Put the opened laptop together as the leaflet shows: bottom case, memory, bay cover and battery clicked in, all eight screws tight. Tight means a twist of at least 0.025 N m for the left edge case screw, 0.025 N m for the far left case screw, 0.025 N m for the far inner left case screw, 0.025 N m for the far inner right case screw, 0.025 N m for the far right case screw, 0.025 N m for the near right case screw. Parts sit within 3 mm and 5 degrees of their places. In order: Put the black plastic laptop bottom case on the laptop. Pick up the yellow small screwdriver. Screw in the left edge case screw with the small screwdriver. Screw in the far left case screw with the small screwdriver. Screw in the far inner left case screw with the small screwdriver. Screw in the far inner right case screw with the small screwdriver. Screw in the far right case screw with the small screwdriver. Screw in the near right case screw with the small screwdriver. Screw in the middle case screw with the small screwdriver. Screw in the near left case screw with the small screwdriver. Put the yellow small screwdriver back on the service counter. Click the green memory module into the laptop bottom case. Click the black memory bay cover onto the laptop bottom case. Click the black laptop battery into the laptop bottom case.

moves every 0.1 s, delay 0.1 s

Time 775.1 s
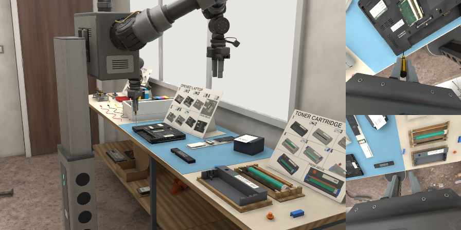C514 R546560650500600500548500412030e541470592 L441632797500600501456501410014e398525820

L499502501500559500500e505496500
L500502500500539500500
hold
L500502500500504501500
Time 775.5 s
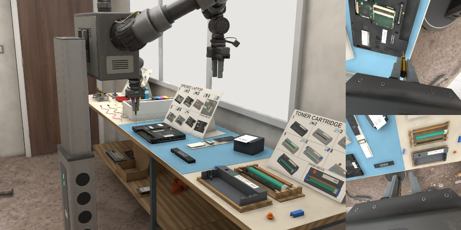C514 R546560650500600500548500412030e541470592 L441632797500600500411500455014e399524820

hold
hold
L499500500
L499498500500497500500
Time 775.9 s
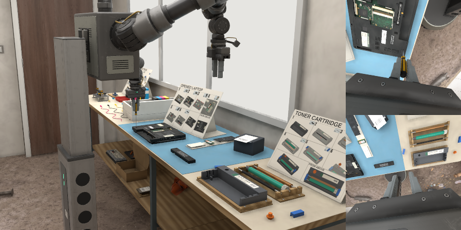C514 R546560650500600500548500412030e541470592 L441632797500600500410500456014e400524820

L499497499500477500500
L499498499500455500500
L499499499500442500500
L499500499500439500500
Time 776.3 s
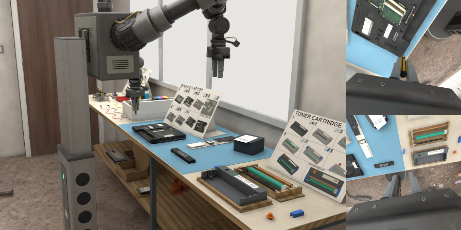C514 R546560650500600500548500412030e541470592 L441632797500600500435500424014e398524820

L500500499500438500500e499501500
L500500499500439500500
L500500499500439500500
L500500499500438500500
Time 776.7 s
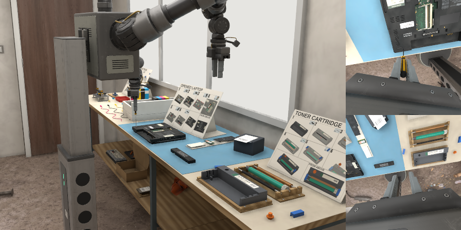C514 R546560650500600500548500412030e541470592 L441632797500600500516500401014e397525820

L500500499500439500500
L501500499500439500500e500501500
L501500499500438500500
L502499499500439500500
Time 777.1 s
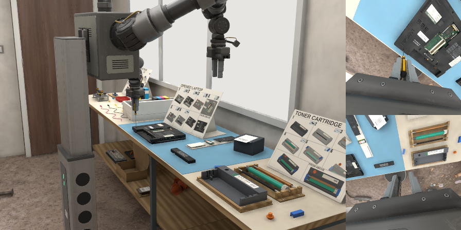C514 R546560650500600500548500412030e541470592 L441632796500600500585500448014e396527819

L502500499500439501500
L501500500500439500500e503502499
L501500500500439500500
L501499501500439500500
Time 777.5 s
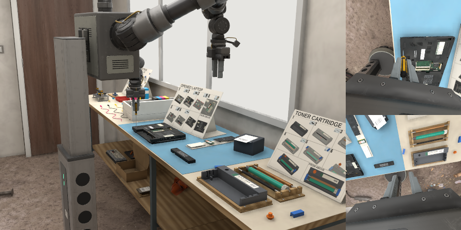C514 R546560650500600500548500412030e541470592 L442632796500600500595500530014e396528819

L501500500500438500500
L500501501500438500500
L500501501500439500500e500503499
L501500501500440500500
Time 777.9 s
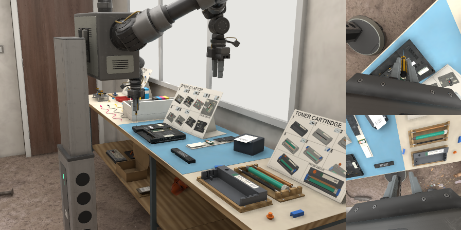C514 R546560650500600500548500412030e541470592 L442632797500600500538500592014e396529819

L500500500500439500500
L500500501500442500500
L499502501500462500500e500500500
L500503500500485500500
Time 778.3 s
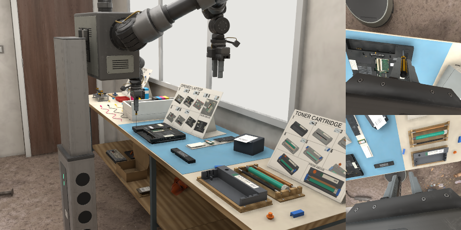C514 R546560650500600500548500412030e541470592 L442632797500600500460500592014e395531819

hold
hold
hold
hold
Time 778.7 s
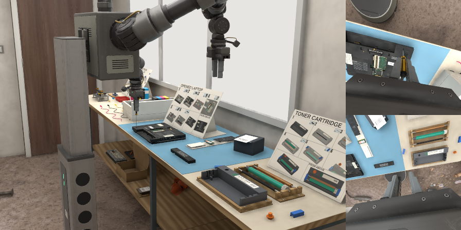C514 R546560650500600500548500412030e541470593 L442632797499600501454499589014e396530819

hold
hold
hold
hold
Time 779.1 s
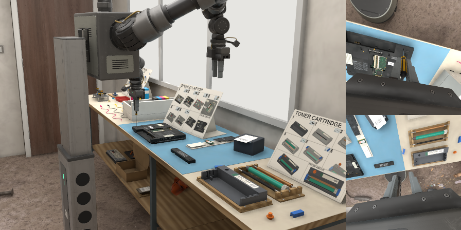C514 R546560650500600500548500412030e541470593 L442632797499600501454499589014e396530819

L500502501499502500500
L500502501499508500500
L500503499500516500500
L499503499500526499500
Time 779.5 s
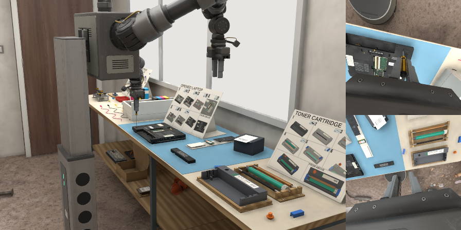C514 R546560650500600500548500412030e541470593 L442632797499600500461500592014e396530819

L500502499500535500500
L500502500499544500500
L500503499500550500500
L500503498500553500500
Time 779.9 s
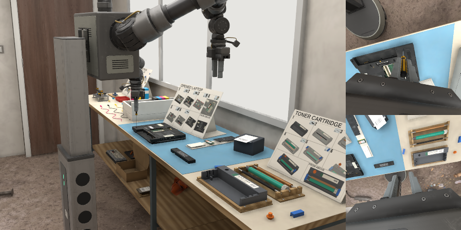C514 R546560650500600500548500412030e541470593 L442632797500600500511500599014e396530819

L500502498500555500500
L499502499499555500500
L499502499499554500500
L499503500499543500500
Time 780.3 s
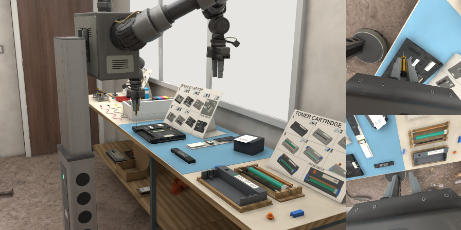C514 R546560650500600500548500412030e541470593 L442632796500600500575500566014e396530819

L499503499500529500500
L499503499500521500500
L499502499500519500500
L499502500499518500500
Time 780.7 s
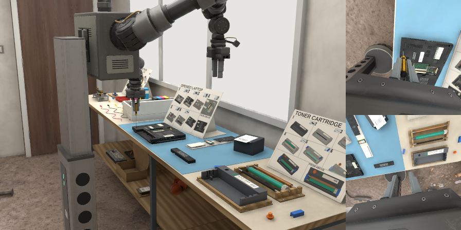C514 R546560650500600500548500412030e541470593 L442632796500600501595500530014e396530819

L499503500499518500500
L499503500499526500500
L499503499500539500500
L498503499500549500500
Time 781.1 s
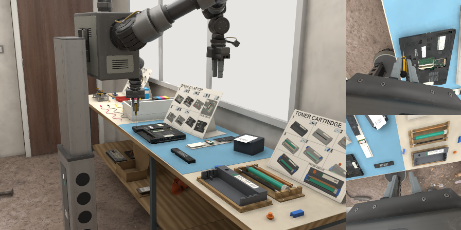C514 R546560650500600500548500412030e541470593 L441632796500600500600500499014e395530819

L500502500499554501500
L499502500499554501500
L498503500499555500500
L499503500499550500500
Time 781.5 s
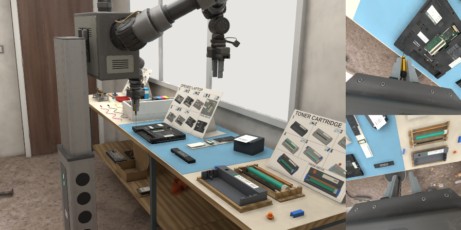C514 R546560650500600500548500412030e541470593 L441632796500600501574501432014e396529819

L498502500499537500500
L499502500499526500500
L499503500499520500500
L500503499500519501500
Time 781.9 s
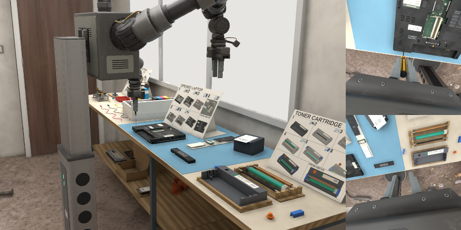C514 R546560650500600500548500412030e541470593 L441632797500600500534500406014e395529819

L500503499500518501500
L499502501499520500500
L498502501499531500500
L499503501499544500500
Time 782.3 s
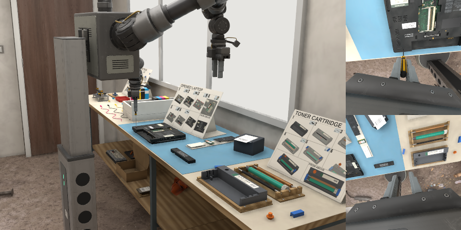C514 R546560650500600500548500412030e541470593 L441632797500600500507500400014e395529819

L499503500500552500500
L500503500500554501500
L500502500500554501500
L500503501499554501500
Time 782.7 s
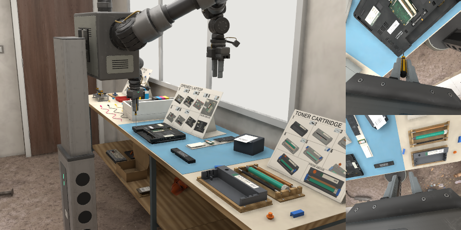C514 R546560650500600500548500412030e541470593 L441632797500600501441501419014e395529819

L499503501499541500500
L499503500500521500500
hold
hold
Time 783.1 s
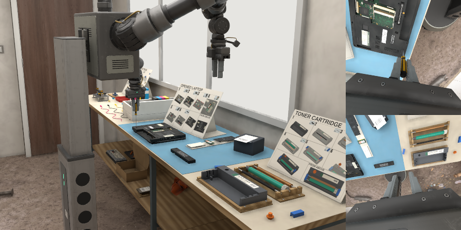C514 R546560650500600500548500412030e541470593 L441632797500600501411501454014e395528819

hold
hold
L499500500
L499497501499497500500
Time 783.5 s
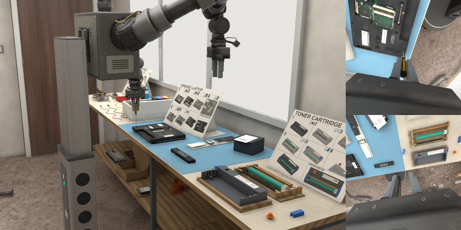C514 R546560650500600500548500412030e541470593 L441632797500600501411500454014e395528819

L499497500499477500500
L499498499500454500500e501499500
L499499498500442500500
L500499499500440500500
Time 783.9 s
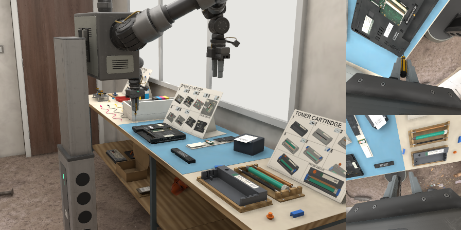C514 R546560650500600500548500412030e541470592 L441632797500600500438500422014e395528819

L499500499500439500500
L499500499500438500500
L500500498500438500500
L501500498500438500500e503500500
